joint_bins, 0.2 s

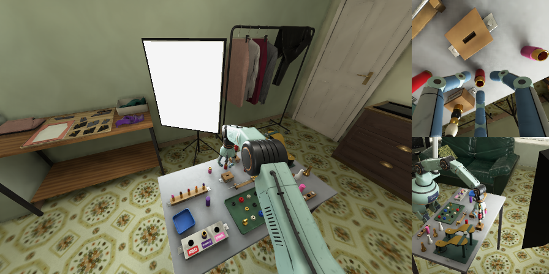R joints 5 53 54 1 62 -43, 635 -59 45, 0 0 -100, 80 60 0, 41, tips 0 -28 146, 25 14 146, -25 14 146. Torso joints 194. Base. Camera 63 192 709, 79 -16 -59, -20 -98 0

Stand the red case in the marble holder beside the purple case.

128 131 127 128 126 128 75 128 128 128 128 128 128 128 128 128 128 128 128 128
